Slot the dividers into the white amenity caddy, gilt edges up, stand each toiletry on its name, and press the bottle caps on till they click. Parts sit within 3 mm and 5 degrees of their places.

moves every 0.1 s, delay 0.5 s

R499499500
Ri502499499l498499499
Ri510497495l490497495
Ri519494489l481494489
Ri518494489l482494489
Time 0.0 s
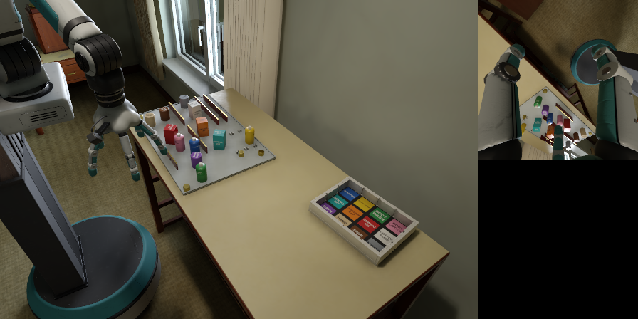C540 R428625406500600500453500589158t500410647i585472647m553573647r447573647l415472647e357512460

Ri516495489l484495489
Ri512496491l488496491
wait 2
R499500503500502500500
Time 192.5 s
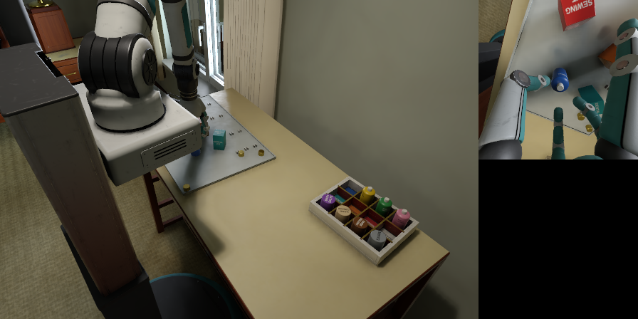C540 R455671495500600500599500514055t500465646i612464629m521529647r480529646l389464631e451510466

R500503499t500513493i494502505m492489493r507491494l504501503
Rt500516492m491487493r508489494l506502505
Ri494502505l507502505
Ri494502505l505501503
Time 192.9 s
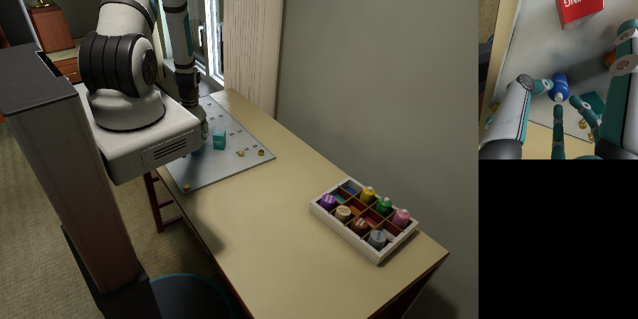C540 R455680496500600500599500513036t500474647i612464629m516522647r484522647l388463630e452518471

Ri494502504l502501501
Ri494502504
R500499498i493502504l498500498
R503493497i493502504
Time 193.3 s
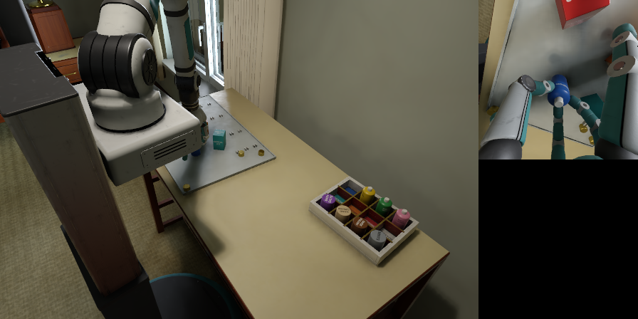C540 R455682496500600500599500513032t500476645i608465633m514520646r486519645l394466635e452520472

R508487496t500512494i493502504m494489495r506492496
R521484491500499500500t500510496i494502503m495491496r505494497
R535485484500498500500i495502503
R549487478500497500500i496501502
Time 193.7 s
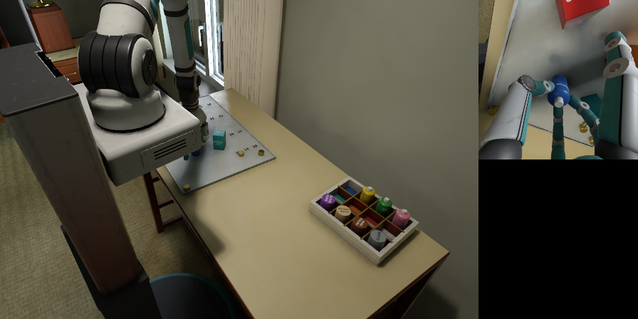C540 R455682496500600500599500513032t500476645i600468639m514520646r486519645l404469642e452520472

R558487475500496500500t500512494m493490495r505492496
R561487474500495500500t500514493m492488494r506491496
R561488473500494500500t500515492m492487493r507490495
R562489473500494499500
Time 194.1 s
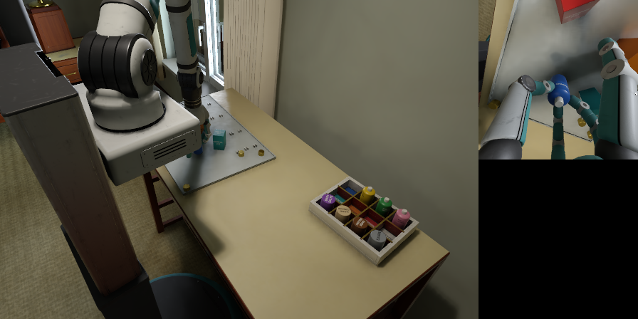C540 R459677495500600500599500514032t500476646i593470643m515520646r486519645l405469643e455516469

R562489473500494499500r507490494
R562489473499494499500
R563489473499494499500
R563489473500494499500
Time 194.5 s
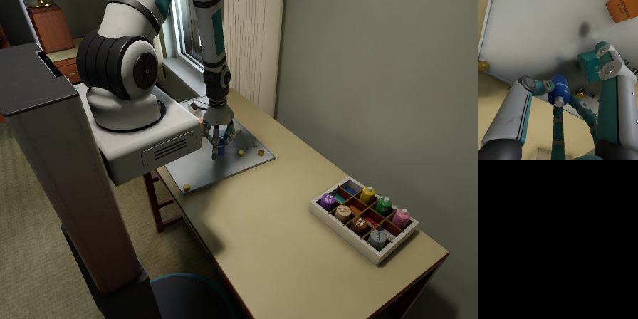C540 R483672485499600501598501520032t500476646i590471645m515520646r486519646l405469643e472511460

R562489474500494499500
R562489474499494499500
R563489474499494500500
R563489473500494500500
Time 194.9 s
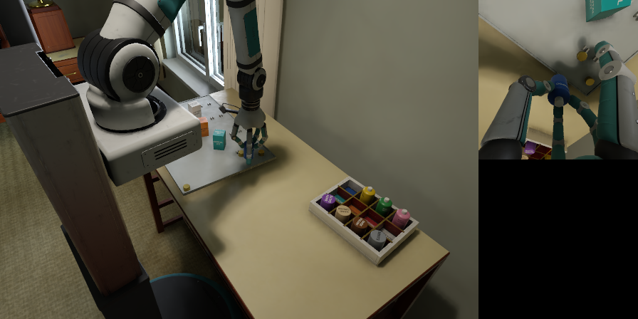C540 R514667473499600501596500530032t500476646i590471645m515520646r486519646l405469643e492509445

R562489473500494499500
R562489474500494499500
R561490474500495499500
R559491475499496499500
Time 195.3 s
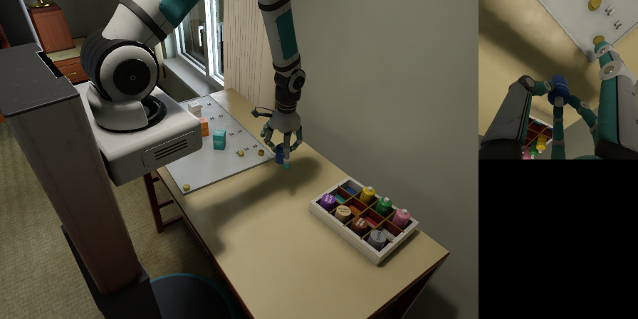C540 R541663462500600500592500538032t500476646i590471645m515520646r486519646l405469643e502511433

R554492477499497499500
R542496482500498499500
R528499487
R514503493
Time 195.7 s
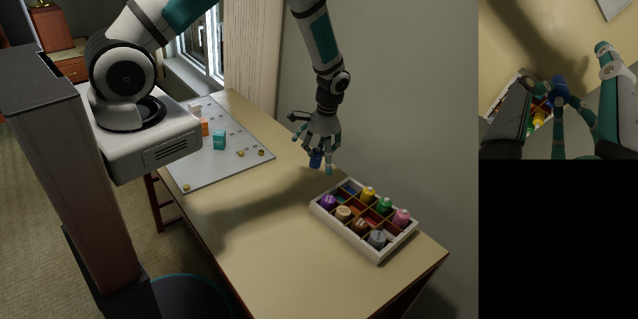C540 R565659452499600501589500546032t500476646i590471645m515520646r486519646l405469643e510515426

R504505498
R499504500
hold
R499500500
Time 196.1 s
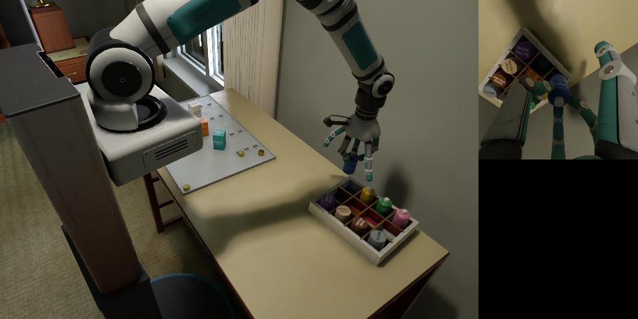C540 R589657442499600501587500550032t500476646i590471645m515520646r486519646l405469643e518525419

hold
R499499500500499500500
hold
R499499499500500500500
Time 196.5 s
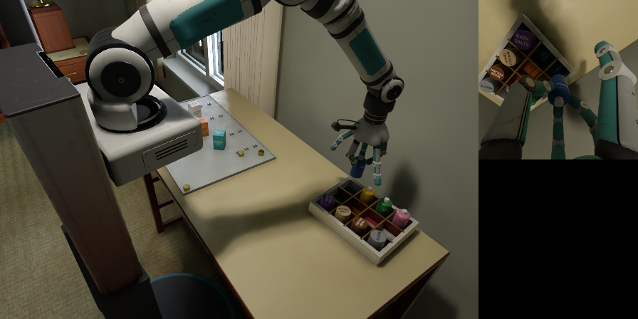C540 R592658441500600500587500550032t500476646i590471645m515520646r486519646l405469643e519527419

hold
hold
R498499500
hold
hold
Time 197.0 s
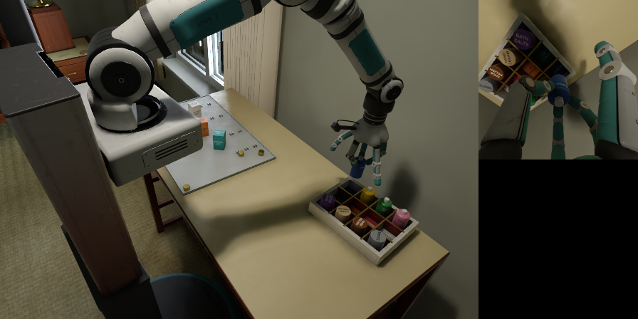C540 R592659441500600500586500550032t500476646i590471645m515520646r486519646l405469643e519527419

hold
R498510499
R497523498
R498531498
R499532499t501515492m492486492r506491495
R499528500
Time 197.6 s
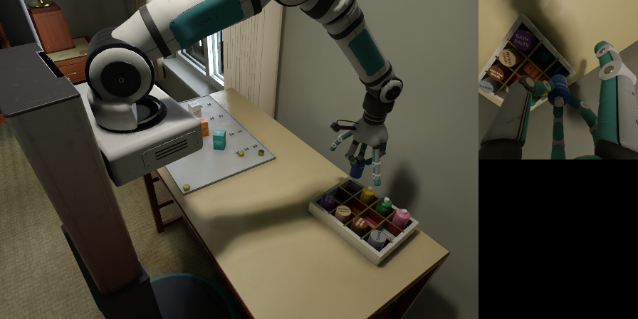C540 R592659441500600500586500550032t500476646i590471645m515520646r486519646l405469643e519527419

R499522500
R499515500
R499508499
R499503499
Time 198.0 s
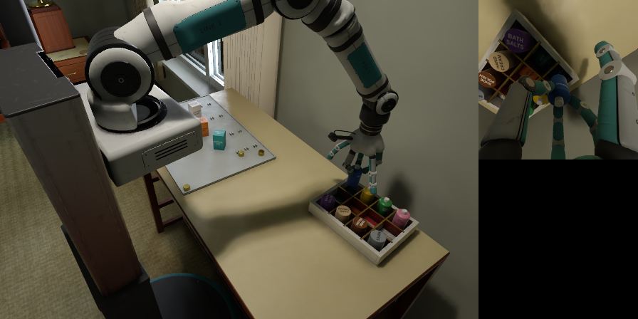C540 R591669441500600500586500550032t500476646i590471645m515520646r486519646l405469643e522533419

hold
hold
hold
R500500499
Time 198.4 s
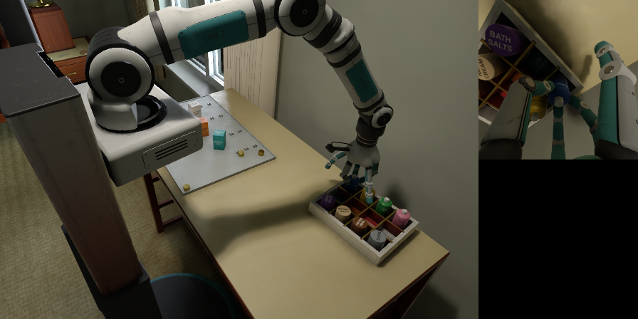C540 R591678441500600500586500550032t500476646i590471645m515520646r486519646l405469643e524541420

R501501498
R500502498
hold
R499501500
hold
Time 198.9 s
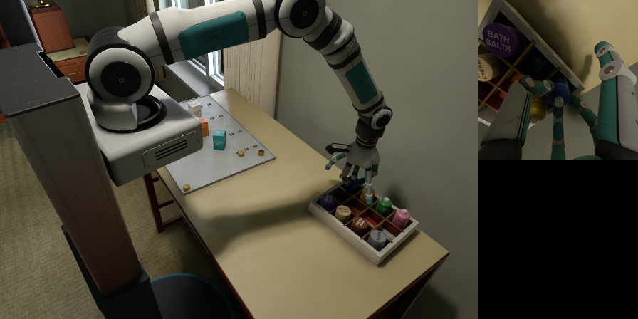C540 R591679441500600500586500550032t500476646i590471645m515520646r486519646l405469643e524542420

hold
R499500499t501512494m494490495r505493497l496499498
Rt500504498m498496498r502498499l499499499
Rt500499500m500501500r500501500l501500500
Rl501500501
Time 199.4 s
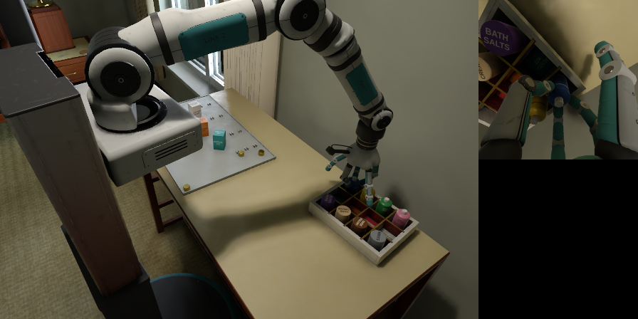C540 R592680441500600500586500550032t500476646i590471645m515520646r486519645l405469643e524543420

Rt500499500m500501500r499501500l503501502
R499498500m501500500
R499491500t500497500i504499498m502502500r498503500l498499499
R497483500t500492500i510497494m504506500r495506500l491497494
R489474504t500489500i516495491m506508500r494509500l488496491
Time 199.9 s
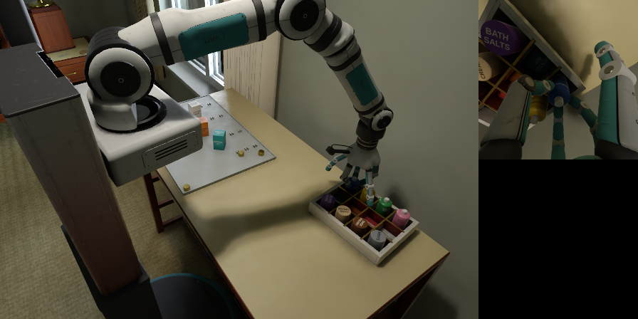C540 R592680440500600500586500550034t500475646i590471645m516521646r486520646l405469643e524543420

R479469509500499500500t500489500i516495490m506509500r493509500l492497494
R463473518500496500500i512496491l491497492
R449481524500494500500i506498494l491497492
R441489527500493500500l492498494
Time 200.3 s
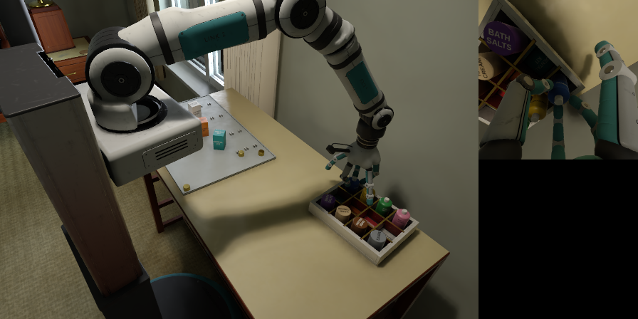C540 R592677441500600500586500550041t500471646i593470643m517523646r484523646l403468642e524540420

R440494527500492501500i502499498l495499496
R440498528500491501500l496499497
R441500528500490501500l495498496
R441501527500490501500r500501500
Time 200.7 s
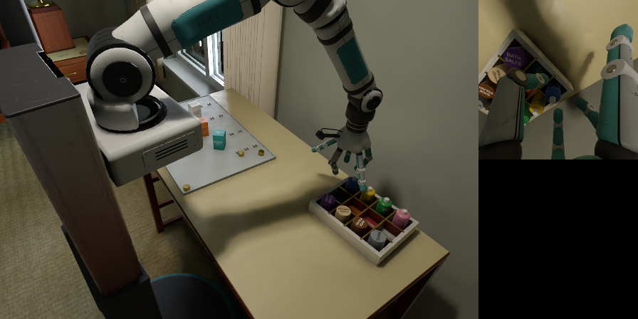C540 R580667446500600500584499554062t500460646i608465634m523531646r477531646l397466637e519528422

R441501527500490500500
R441501527500489500500
R440501527501489501500
R441501527501489501500
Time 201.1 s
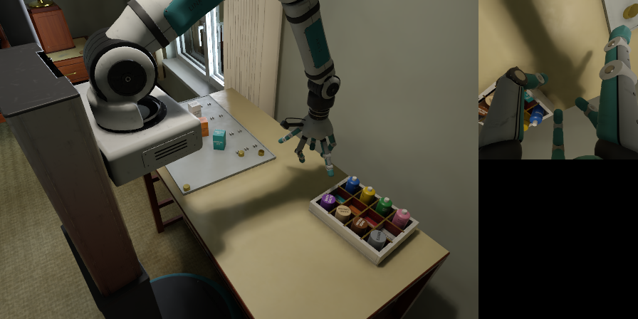C540 R554665458500600500577500564063t500460646i607465635m523532646r477532646l390465632e508516431

R441501526500489501500
R441501527500489501500
R441501527501489501500
R442501527501489500500
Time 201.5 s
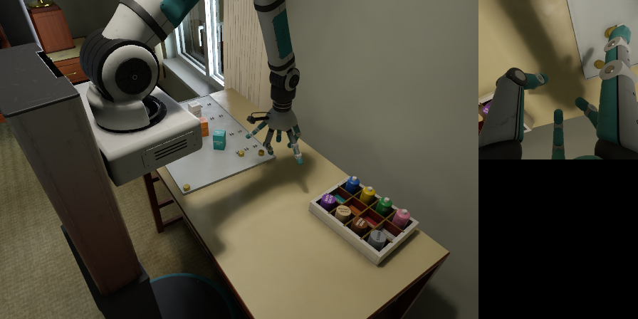C540 R525666472501600500565500576064t500460646i607465635m523532646r477533646l387463629e494510443

R442501526501489500500
R441500527500489501500
R441501527500489501500
R441501527501490501500
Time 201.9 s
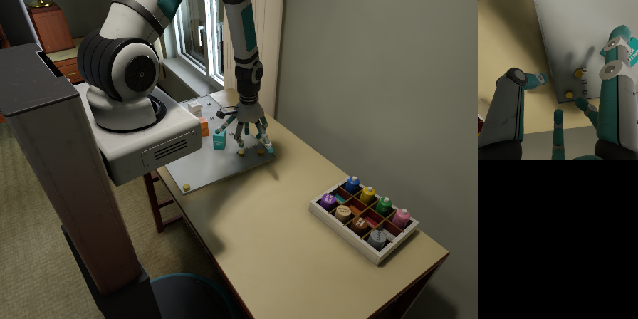C540 R502667482500600500553500585064t500460646i607465635m523532646r477533646l387463629e484508452

R442501527501491501500
R442501527500491501500
R442501528500492501500
R444502526500493501500
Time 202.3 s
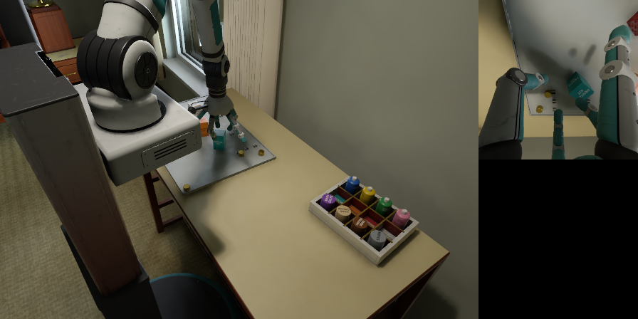C540 R473667496501600500536500593064t500460646i607465635m523532646r477533646l387463629e463509462

R448503524501494501500
R460504518501496501500
R473505512
R487506506
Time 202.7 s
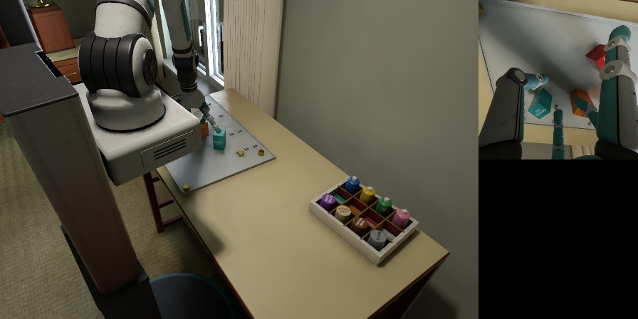C540 R448668508501600500523500597064t500460646i607465635m523532646r477533646l387463629e445511468

R497506502
R500504499
hold
R500500499
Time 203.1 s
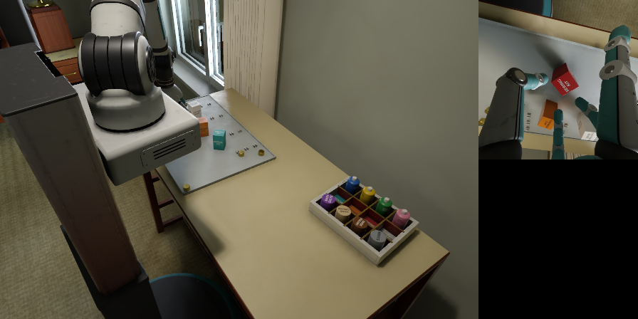C540 R431670515500600500517500599064t500460646i607465635m523532646r477533646l387463629e436515470

hold
hold
hold
hold
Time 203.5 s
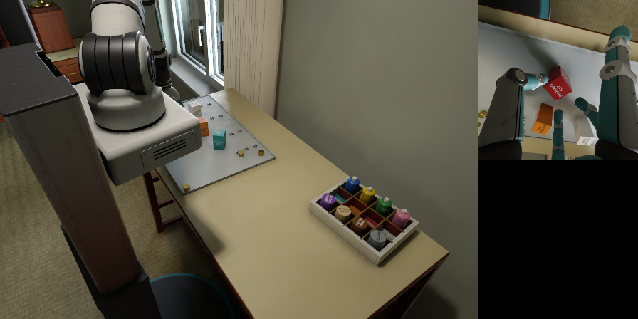C540 R429672516500600500517500598064t500460646i607465635m523532646r477533646l387463629e434518471

hold
R501498498
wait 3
R501506501500501500500
R501512502500502500500
R501513501
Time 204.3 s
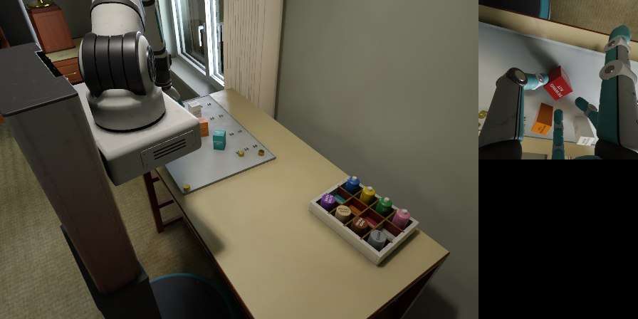C540 R429672516500600500517500598064t500460646i607465635m523532646r477533646l387463629e434518471

R501511499
R500507499
R500504499
hold
R500500499
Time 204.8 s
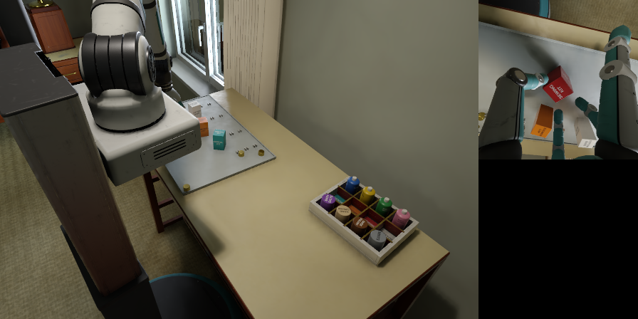C540 R429675517500600500519500598064t500460646i607465635m523532646r477533646l387463629e434520473

hold
hold
Rt500507501m497497501r502496501l499500499
hold
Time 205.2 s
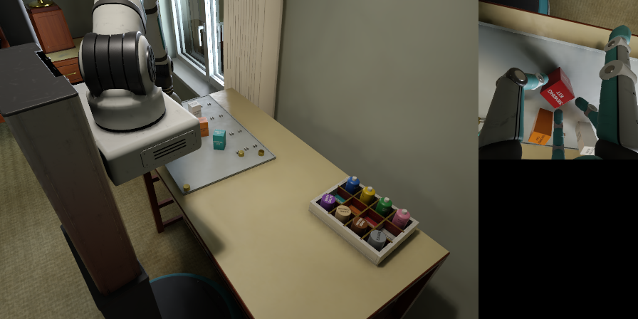C540 R429679517500600500519500598064t500460646i607465635m523532646r477533646l387463629e434523474

Rt500508501m498496501
Rt500507500m497496501r503497501
Rm497495500r503496501
Rm496495499r503496500
Rt500502499m496494498r504495499
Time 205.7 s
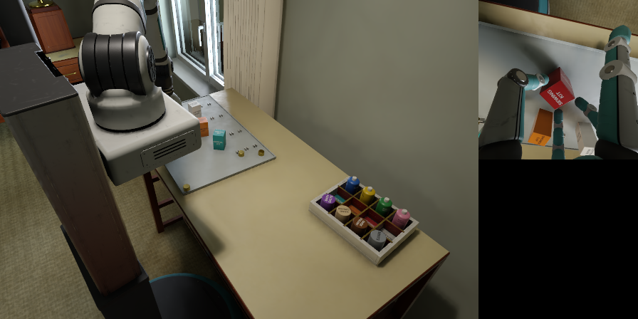C540 R429679517500600500519500598060t500463647i607465635m522531647r477531647l387463629e434524475

Rt500503498m496494498r504494498
Rt500504498m496493499r504494499
Rt500506497m496493498r503493498
Rt500508497m496493498
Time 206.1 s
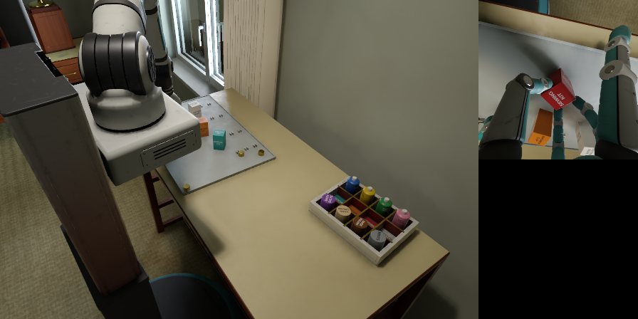C540 R429679517500600500519500598048t500470647i607465635m519527648r480527648l386463628e434524475

Rt500510496m496491496r504492497
R500498498
R502492497
R507486495
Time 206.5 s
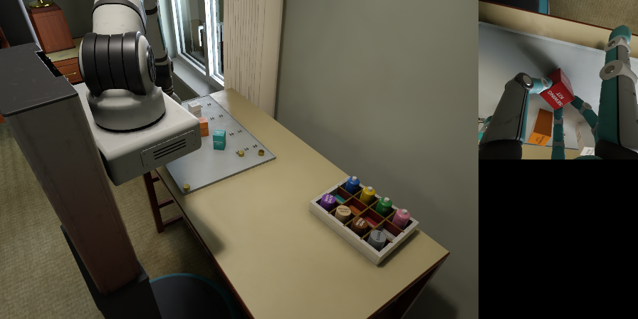C540 R429679517500600500519500598044t500469647i607465635m517524648r483525648l386463628e434524475

R518485487500499500500
R531488478500497500500
R543489471500495500500
R551490465500494499500
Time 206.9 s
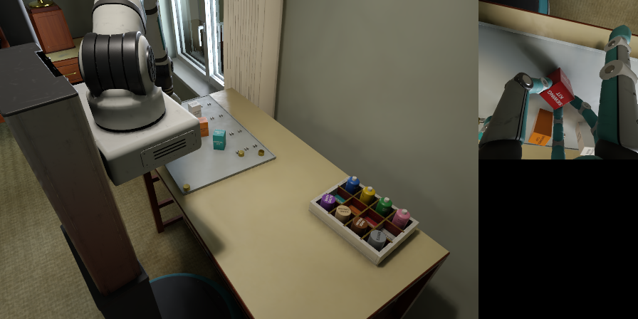C540 R429679517500600500519500598043t500469647i607465635m517523647r483523647l386463628e434524475

R554491463500493499500
R555492463500492500500
R555492463499492500500
R554492463499492499500
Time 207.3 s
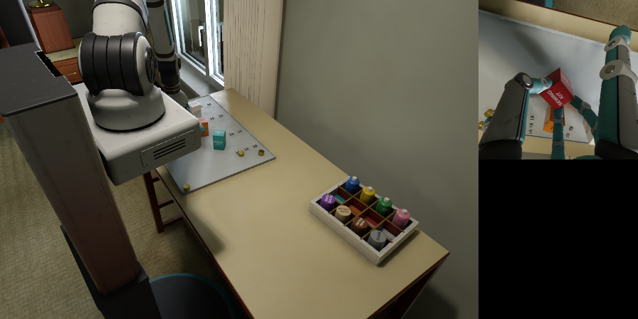C540 R439673511500600500516500599043t500469647i607465634m517523647r483523647l386463628e439517472

R554492463500491499500
R554492463500491500500
R555492463500491500500
R555492463500491499500
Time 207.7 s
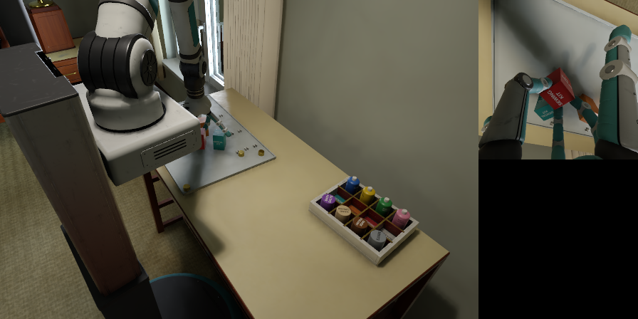C540 R463670496499600501505499600043t500469647i607465634m517523647r483523647l386463628e455511466

R555492463499490499500
R555492463499490499500
R555492463500490499500
R555492463500490499500
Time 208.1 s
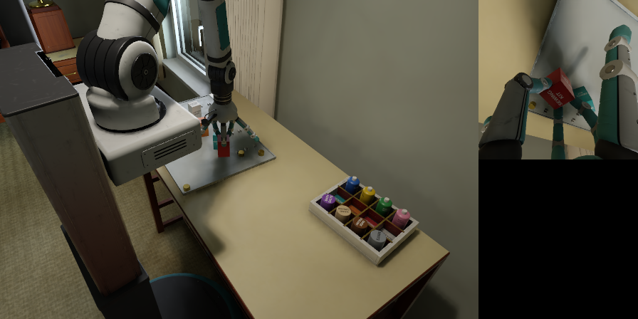C540 R487667481499600501492499600043t500469647i607465634m517523647r483523647l386463628e472506457

R556493463499490499500
R556493463499490499500
R555492463499491500500
R555492464500491500500
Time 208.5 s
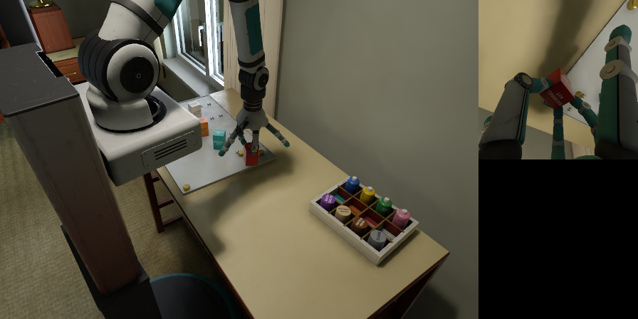C540 R511664465499600501477499597043t500469647i607465634m517523647r483523647l386463628e487504444

R556492464500491499500
R555492463499491499500
R555492463499492499500
R555492464500492499500
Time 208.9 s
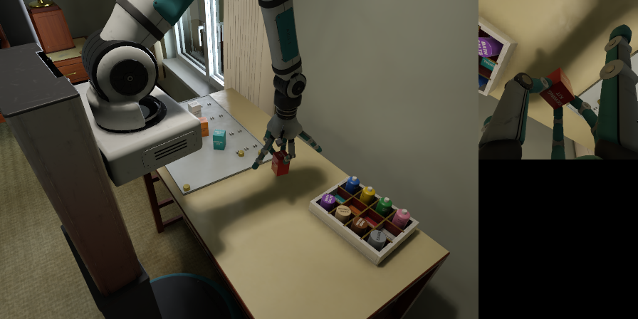C540 R535661450500600501463499593043t500469647i607465634m517523647r483523647l386463628e499504430

R554493464500492500500
R553493464500493500500
R552494465499494499500
R548495468499495499500
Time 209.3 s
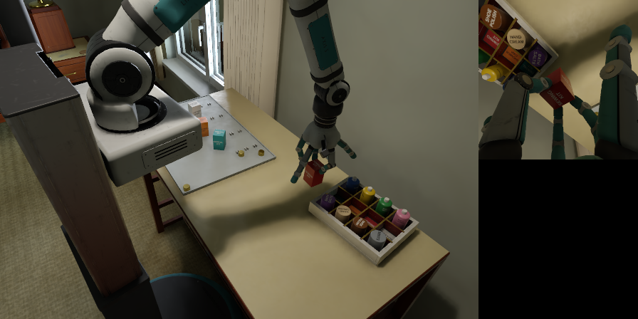C540 R562657432500600500450499586043t500469647i607465634m517523647r483523647l386463628e509509416

R536498475500497499500
R524501483
R512504492
R503505498
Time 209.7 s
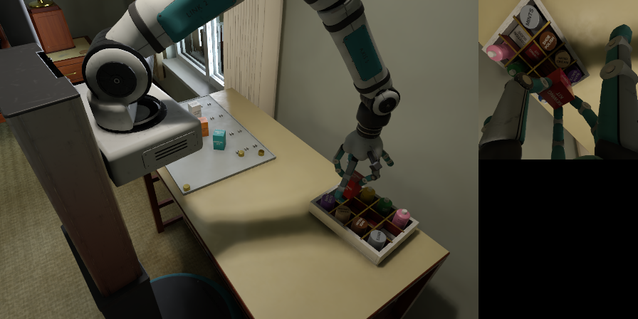C540 R583655419499600501441499581043t500469647i607465634m517523647r483523647l386463628e515515408

R499504500
hold
hold
R498499500
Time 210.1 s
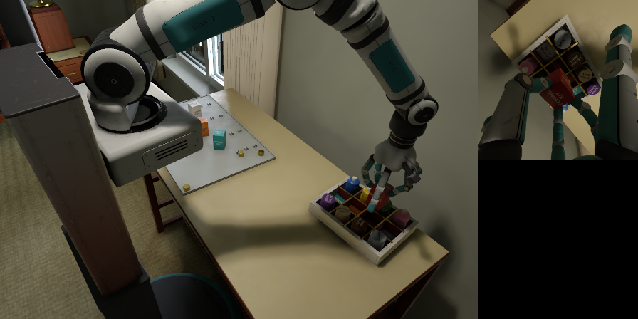C540 R598655409499600501438499579043t500469647i607465634m517523647r483523647l386463628e521524402

hold
hold
hold
hold
R498499501
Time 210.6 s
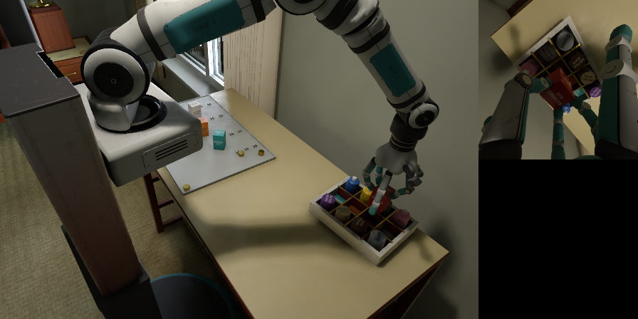C540 R598657409500600501438500579043t500469647i607465634m517523647r483523647l386463628e522526402

hold
R498499501
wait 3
R498510499500499500500
R497522499
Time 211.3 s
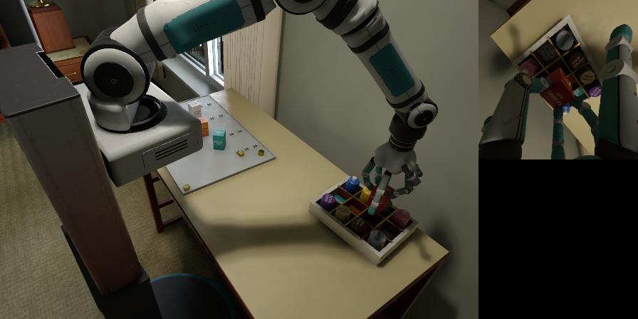C540 R598657410500600500438500579043t500469647i608465634m517523647r483523647l386463628e522526402

R497531499
R499531500
R498528500
R499522500
R499515500
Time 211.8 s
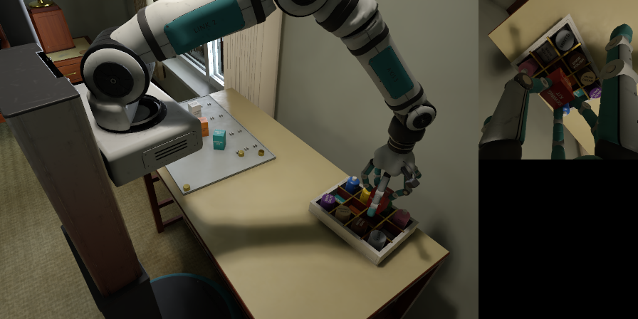C540 R598660410500600500438499578043t500469647i608465634m517523647r483523647l386463628e523527402

R499509500
hold
R498500500
hold
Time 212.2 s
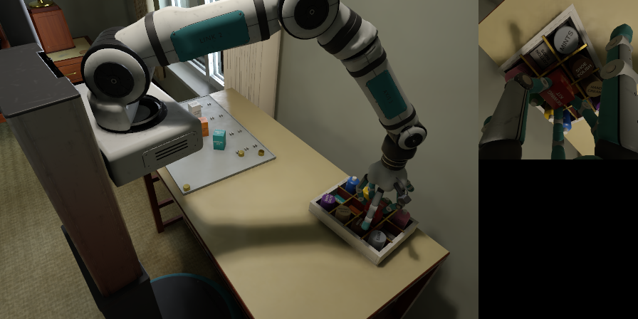C540 R598673410499600500438499578043t500469647i608465634m517523647r483523647l386463628e526537403

hold
R499500499
R498502499
R498502500
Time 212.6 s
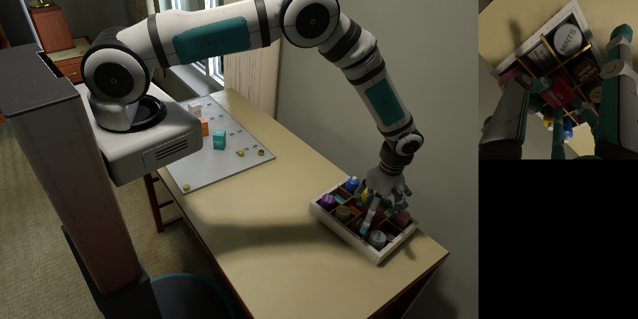C540 R598677410500600500438499578043t500469647i608465634m517523647r483523647l386463628e527540403

R499502500
hold
hold
R499499500t500502500i503499498m499498499r501498499
Rt500501500i501500499m499499500r500499500
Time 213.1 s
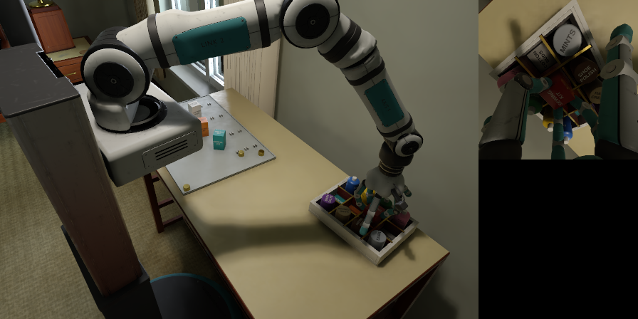C540 R597678409500600500438499578043t500469647i608465634m517523647r483523647l386463628e527541403

Rt500500499i499500500m501500500r499500500
Rt500500499i499500501
Rm501500500r499501500
Rt500499500m501501500
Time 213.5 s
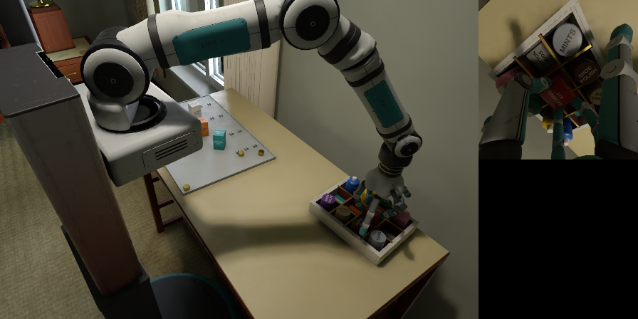C540 R597678409500600500438500578043t500469647i608465634m517523647r483523647l386463628e527541403

R499498500t500497500m502503500r498503500
R499497500t500493500i501500499m505507499r495506499
R498491500t500491500i503499497m506508499r494507499l500500501
R497483501t500495500i504499497m504505499
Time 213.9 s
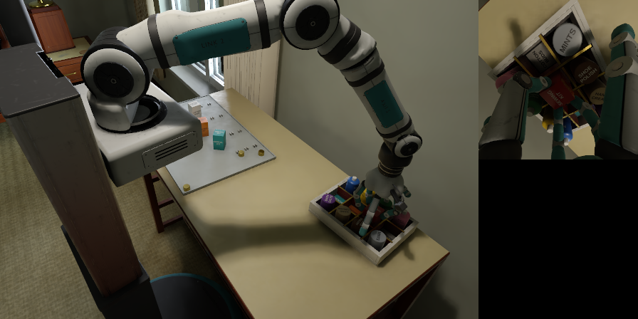C540 R597678410500600500438500578046t500468647i608464633m518525648r483524648l386463628e527541403

R490474507t500499500r498503500
R481469515499498500500i504499496
R467474527499496500500
R454482537500494500500
